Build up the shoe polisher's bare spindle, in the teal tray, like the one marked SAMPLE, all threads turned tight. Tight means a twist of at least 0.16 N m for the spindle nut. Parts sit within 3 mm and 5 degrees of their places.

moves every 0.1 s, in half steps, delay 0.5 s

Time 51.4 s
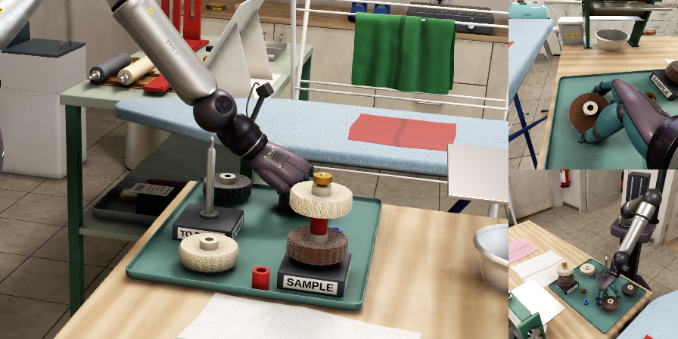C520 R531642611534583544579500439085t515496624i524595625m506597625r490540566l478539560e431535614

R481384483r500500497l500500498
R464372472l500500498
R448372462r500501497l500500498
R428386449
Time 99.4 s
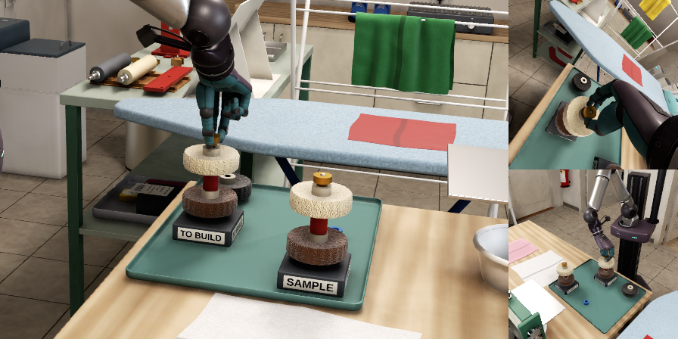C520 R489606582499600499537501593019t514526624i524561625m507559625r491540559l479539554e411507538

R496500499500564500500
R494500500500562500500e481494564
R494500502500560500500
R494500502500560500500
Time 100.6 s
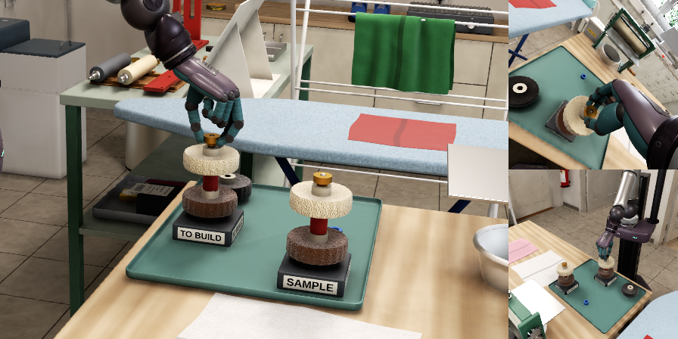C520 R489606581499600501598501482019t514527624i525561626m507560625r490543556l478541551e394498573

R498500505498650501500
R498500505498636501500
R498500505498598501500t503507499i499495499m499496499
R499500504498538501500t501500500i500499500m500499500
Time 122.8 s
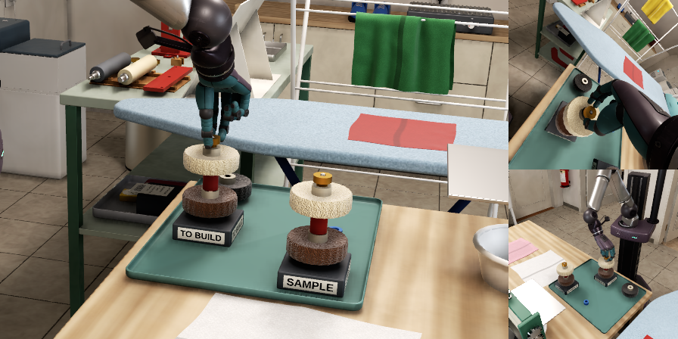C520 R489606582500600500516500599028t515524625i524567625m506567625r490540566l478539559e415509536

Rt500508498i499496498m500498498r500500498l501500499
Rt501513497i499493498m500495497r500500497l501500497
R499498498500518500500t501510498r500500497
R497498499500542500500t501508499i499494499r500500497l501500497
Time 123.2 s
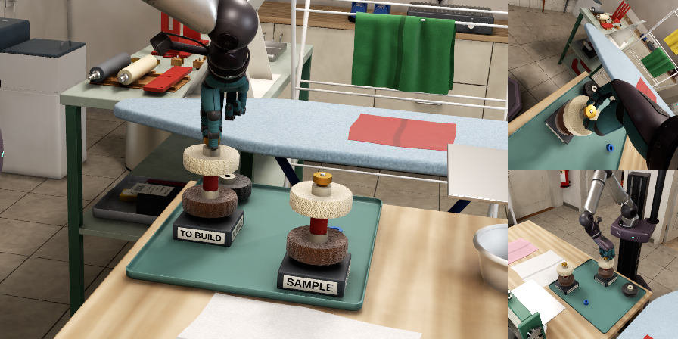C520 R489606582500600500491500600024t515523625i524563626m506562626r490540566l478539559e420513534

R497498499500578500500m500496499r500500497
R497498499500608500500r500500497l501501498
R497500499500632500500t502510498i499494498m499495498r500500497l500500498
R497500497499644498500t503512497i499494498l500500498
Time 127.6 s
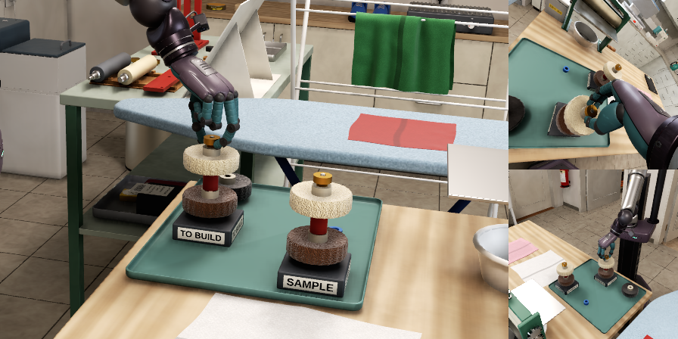C520 R489606581500600500587500450020t515528624i524563625m506563625r490540564l478539558e395500581

R499496498500580500500t506522493i497489496m500489495r500501497l500500498
R497498499500584500500t508525491i497488495m499487494l500501498
R497498499499584498500t510526491i498487496m499486494
R500498500500582500500t512526491i498488496r500501499l500501499
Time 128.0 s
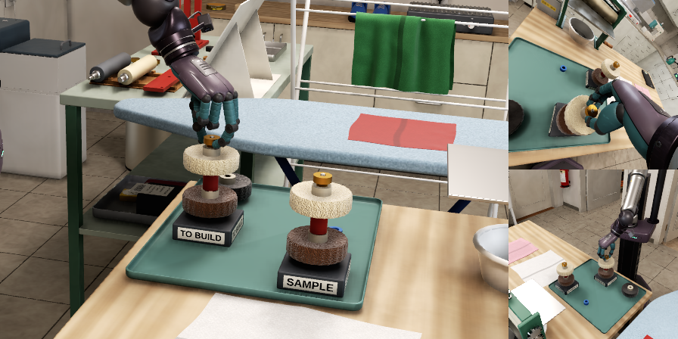C520 R489607582499600500579500439018t512529624i525561625m505563625r490540560l479540554e397501584

R497496499500574500500t514526491l500501499
R497496499500564500500
R498496501500544500500t517526491m499485493r499501499
hold
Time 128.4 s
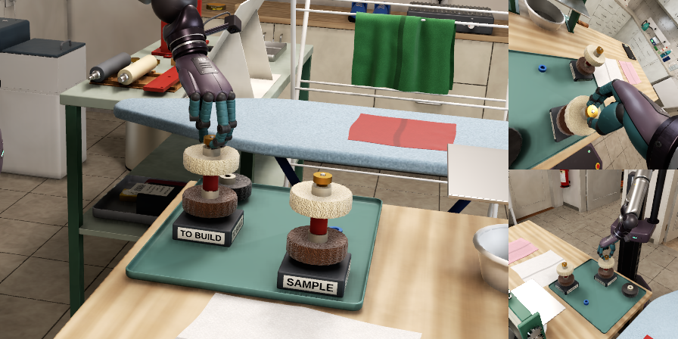C520 R489607582500600500547500412017t508529623i524560625m506563625r490541557l479541552e402504593

Rt519526490i497488495r500502499
hold
Rt510524491m498483492r500501500
R497498497
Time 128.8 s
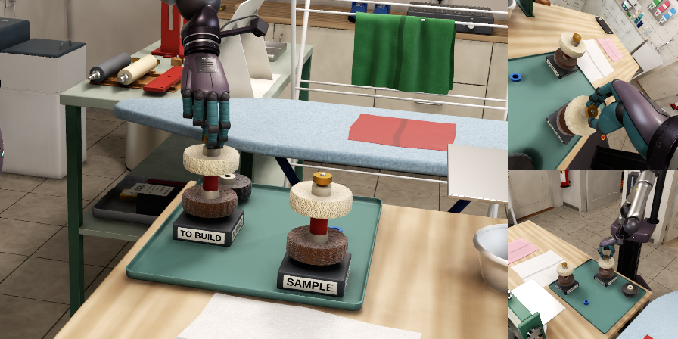C520 R489606581500600499514500401017t506530623i525560625m507564625r490542556l478542551e407509599

Rt504517495i498492497m499487495
R495496498500494500500t501505499i499498500m500496499
R495496498500490500500t500499500i500502500m501501500
R493494498500484500500t501497500i500503500m501503500
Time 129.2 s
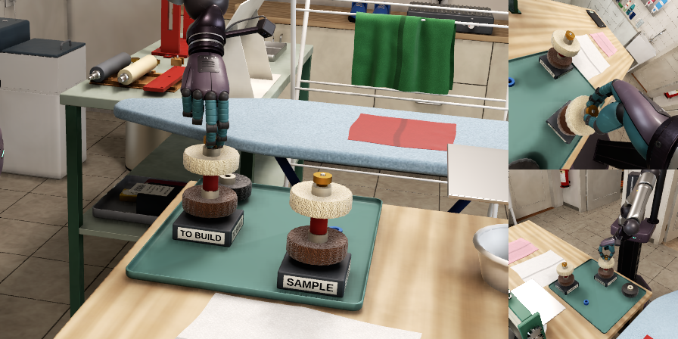C520 R490606582500600499509499400017t518530624i524560625m506565626r490543556l478542551e408510600

R493490498500482500500t501495500i500506500m500505500
R495470498502484499500t499484500i501518500m500515499r500499502l500500503
R495448498504486494500t498487500i499519499m499512499r500497504l500499503
R487428494507482485500t498492500i499511500m499507499r500498506l501498506
R473416491510476475500i499502500r500499503l500499503
R455416489512470468500r500500502l500500503
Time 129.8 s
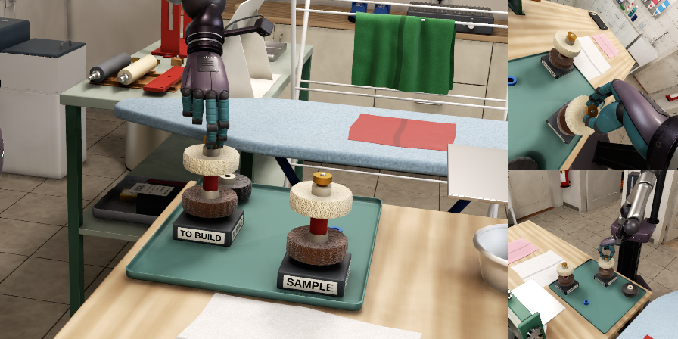C520 R489606582500600499513499401022t517528624i524562625m507567626r490543556l478542551e407509599

R440422486512468464500r500500502l500500502
R426436484514468463500
R420450484515468465500r500500502
R427462486513472470500r500500502l501500501
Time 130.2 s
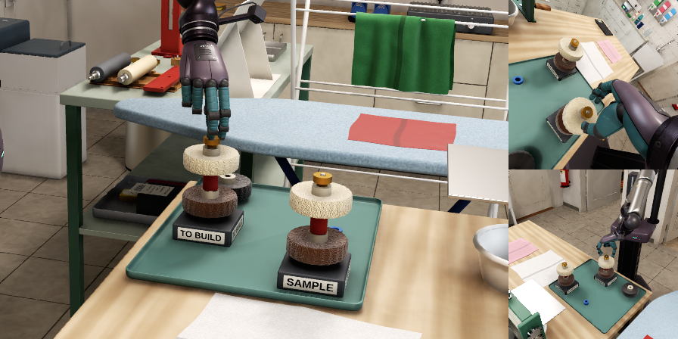C520 R488598582504600502523501403051t516514624i524581625m506580625r490541561l478540556e398503591

R440472488511478477500r500500502
R463482492505486485500l501499501
hold
hold
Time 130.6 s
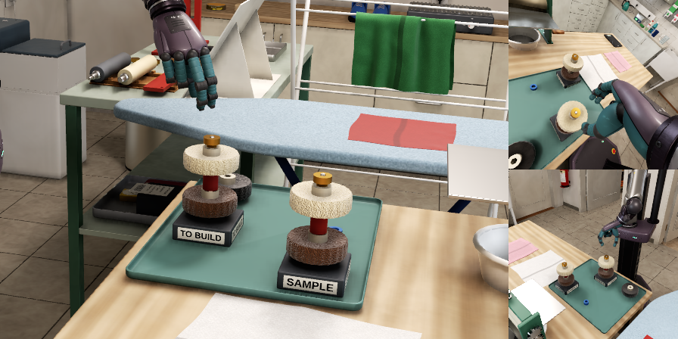C520 R482587580519598509537501407051t516514624i524580625m506580625r490541563l478540558e384497575

hold
hold
hold
hold
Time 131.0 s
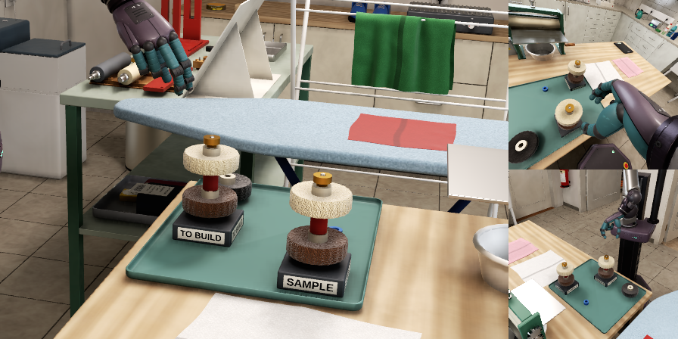C520 R472582579531593518549500413051t516514624i524580625m506580625r490541565l479540559e372497551

hold
hold
hold
hold
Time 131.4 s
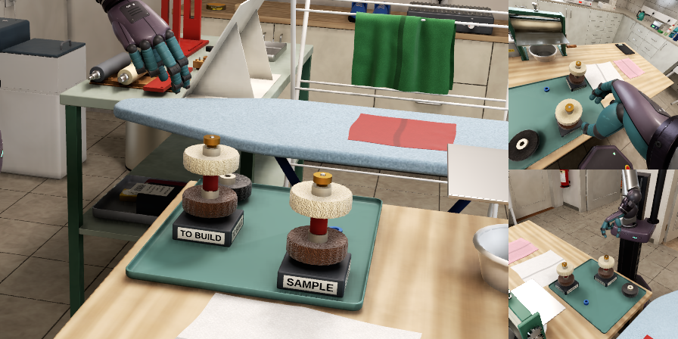C520 R472582579532593519550500414051t516514624i524580625m506580625r490541565l479539560e371498549

hold
hold
hold
hold
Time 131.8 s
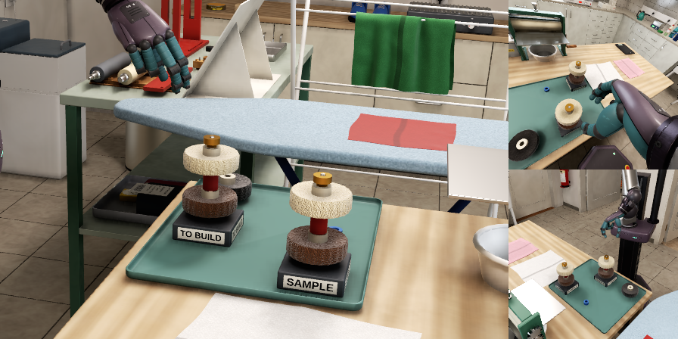C520 R472582579532593519550500414051t516514624i524580625m506580625r490541565l479539560e371498549

hold
hold
hold
hold
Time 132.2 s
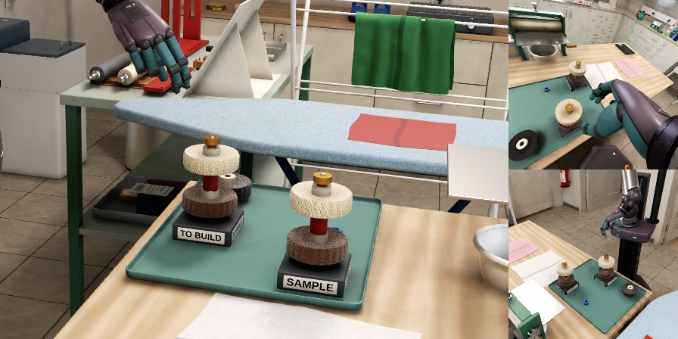C520 R472582579532593519550500414051t516514624i524580625m506580625r490541565l479539560e371498549

done
